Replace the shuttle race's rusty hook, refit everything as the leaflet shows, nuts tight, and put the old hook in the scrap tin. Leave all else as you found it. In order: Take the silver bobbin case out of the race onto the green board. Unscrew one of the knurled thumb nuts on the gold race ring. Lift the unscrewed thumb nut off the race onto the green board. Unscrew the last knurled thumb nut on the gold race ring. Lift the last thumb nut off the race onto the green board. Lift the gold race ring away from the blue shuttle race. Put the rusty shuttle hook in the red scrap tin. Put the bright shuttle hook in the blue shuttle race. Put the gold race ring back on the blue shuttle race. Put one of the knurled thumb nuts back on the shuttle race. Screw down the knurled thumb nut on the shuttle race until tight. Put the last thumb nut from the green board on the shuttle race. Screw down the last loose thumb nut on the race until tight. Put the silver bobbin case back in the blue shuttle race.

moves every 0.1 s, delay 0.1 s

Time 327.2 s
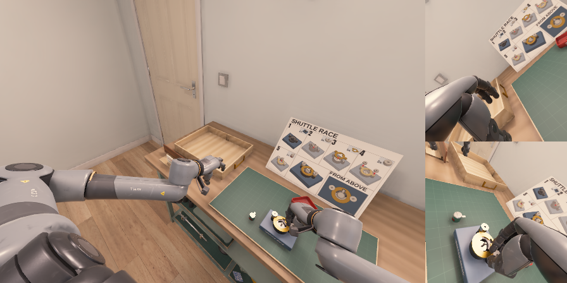C535 R568640326499600500507500600008t519535623i524556624m506563625r486542556e620577228 L501628371514594532436533430069t516496624i527411625m506411625r487460567e398570306

R505501499499502499500
R505501499499511499500e498502505
R505501499499520499500
R505501499500517500500
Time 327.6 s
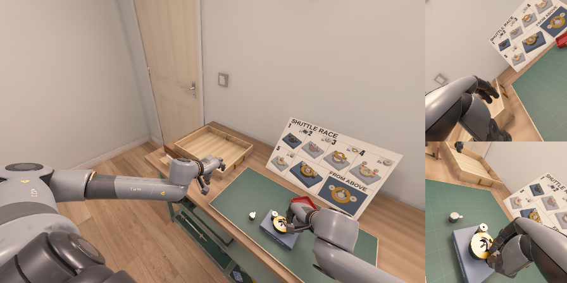C535 R568640326500600500522500598008t517535623i524555623m506563625r486542556e619579230 L501628371514594532436533430069t516496624i527411625m506411625r487460567e398570306

Rt502514495i500497499
R505501498
R505501498499501499500i500499500m500488495
Rt502513496
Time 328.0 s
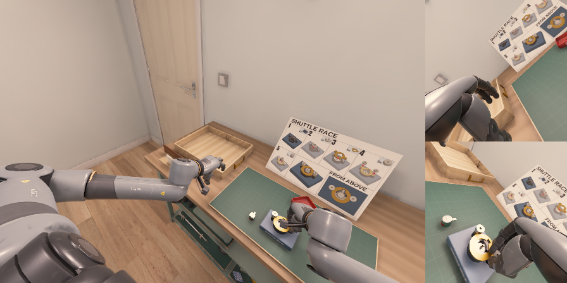C535 R568640326499600501528500596008t517535623i524555623m506563625r486542556e618580230 L501628371514594532436533430069t516496624i527411625m506411625r487460567e398569306

L500500499
R505501499t502512496m500487495
Rm500488495
Lt500501500i500498500m500504499
Lt501506500i501493500m500518492
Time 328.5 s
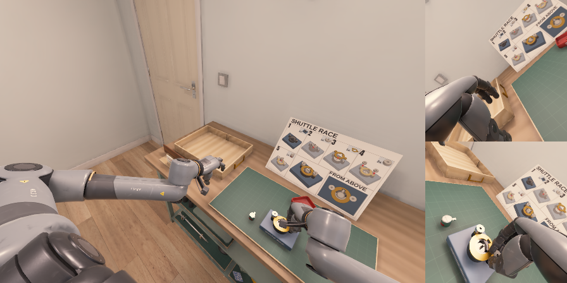C535 R568640326500600500528500596009t516535623i524555623m506564625r486542556e618580230 L501628371514594532436533430069t516496624i527411625m506411625r487460567e398569306

Ri500499500m500487495 Lt500512500i501488500m500539474
Lt500515499i501487499m500539460
Lt500511498m500524464
Lm500508479
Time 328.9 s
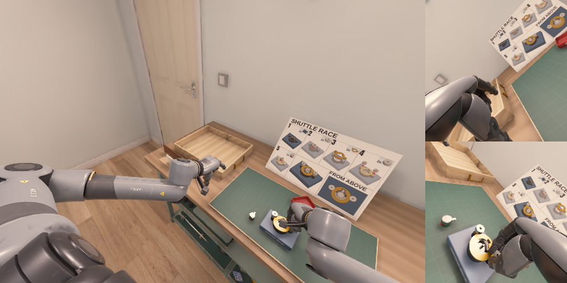C535 R568640326500600500528500596009t516535623i524555624m506564625r486542556e618580230 L501628371514594532436533430069t516510623i529397624m506452592r487460567e398569306

Lm500503492
Li500499500m500501494
Rt502510497i500500499m500489495 Lt500498501i500502501
R505501498499499500500t501504499i500500499m500496499 Lt500492502i499507501
